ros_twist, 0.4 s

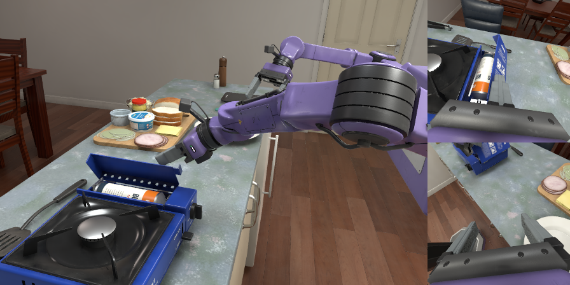R 497 -300 210, 38 59 -72, 86 -52 3, 94. L 690 113 153, 82 -3 -57, -4 -100 0, 0. Camera 433 823 522, 17 -90 -39, -98 -21 5

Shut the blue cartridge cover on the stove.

right_twist: {linear: {x: 0.000, y: -0.001, z: 0.000}, angular: {x: 0.00, y: 0.00, z: 0.00}}
right_gripper: {position: 0.094}
left_twist: {linear: {x: 0.005, y: 0.079, z: -0.061}, angular: {x: 0.00, y: 0.00, z: 0.00}}
left_gripper: {position: 0.000}
